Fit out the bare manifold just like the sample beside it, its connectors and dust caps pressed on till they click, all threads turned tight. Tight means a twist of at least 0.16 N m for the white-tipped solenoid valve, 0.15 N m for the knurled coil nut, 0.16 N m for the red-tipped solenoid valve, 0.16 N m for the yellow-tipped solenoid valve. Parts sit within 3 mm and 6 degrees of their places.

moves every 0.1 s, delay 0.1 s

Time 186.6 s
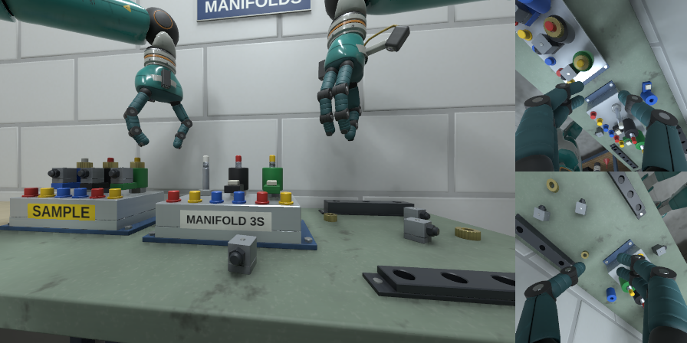C500 R545479319498600498429498429045t500468645i512530646m488530646e606442276 L453483340500600500561500580049t500533646i512468647m488468647e402438291 E506500

R559492488500500499500e536499465 L553516518500464499500
R559491488 L552515518500463499500
R559491488501500499500 L552516517500463500500
R559492488 L550516516500466500500
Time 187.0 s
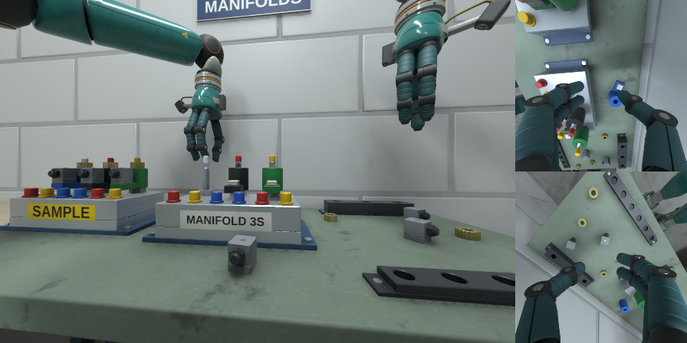C500 R571475313499600499429498429045t500468645i512530646m488530646e621443260 L476490348500600499510501600049t500533646i512468647m488468647e423440301 E506500

R559492488 L544517515500470500500
R559492488500501499500 L529523510501479499500
R556493489e514500470 L515529505501489499500
R544496491501500499500 L505526502500496500500
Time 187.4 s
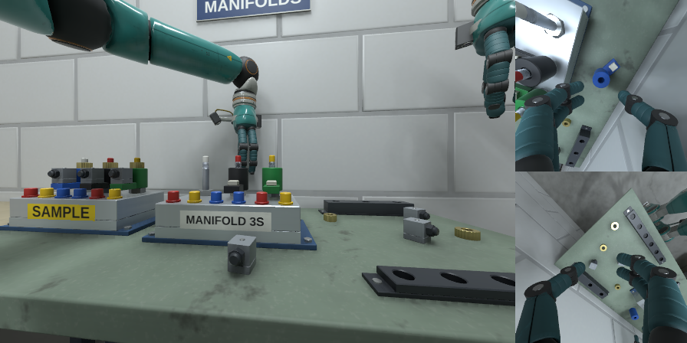C500 R594472308499600499429499430045t500468645i512530646m488530646e627444250 L492497353500600500473500596049t500533646i512468647m488468647e436443304 E506500

R531501494 L501518501500499500500
R517510497 L500510501
R505514499
R500510500
